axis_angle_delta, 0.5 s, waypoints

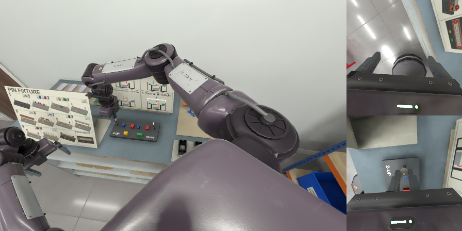R 640 -181 98, 10 7 -99, 55 -84 0, 18. L 621 129 106, 0 0 -100, 0 -100 0, 110. Base. Head -49 52. Camera 107 -58 680, 40 -47 -79, -76 -65 0

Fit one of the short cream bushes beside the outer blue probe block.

right position: 0.1 -0.1 -0.3; gripper: 0.0
left position: 0.0 0.0 0.0; rotation: -0.53 -0.84 -0.12 0.1
base: 0.0 0.0 0.0
